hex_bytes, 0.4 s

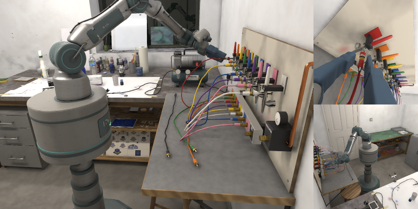R 350 250 1254, 78 38 -49, -14 -67 -73, 28. Base. Camera 1363, -2 38 92, 100 4 0

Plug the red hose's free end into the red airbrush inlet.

7F281D7E58C9767950B13800800800
